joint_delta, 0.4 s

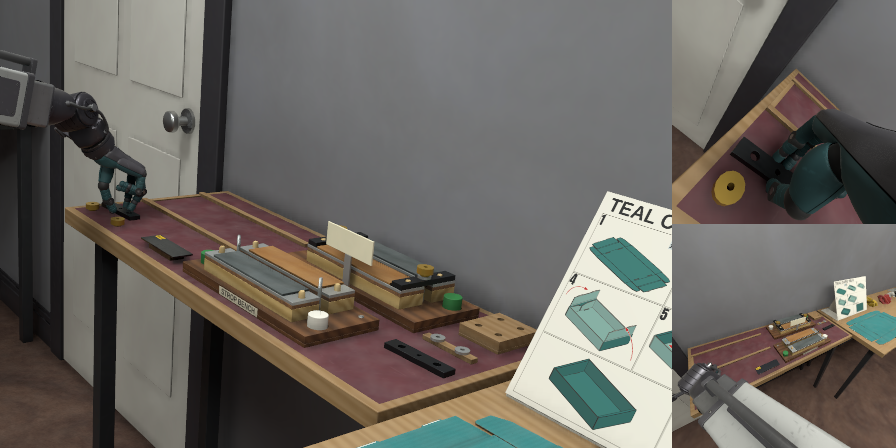R joints -41 75 40 -19 -42 32, 529 383 14, 0 0 -100, 94 33 0, 19, tips 15 29 121, 24 62 123, 7 62 123, -8 29 70, -17 31 60. Torso joints 665. Base. Camera 232 -1396 527, 38 88 -28, 92 -37 9

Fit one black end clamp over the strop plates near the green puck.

R537517487577506366486t502521492i499489497m499490496r500500495l500500497 B500500500
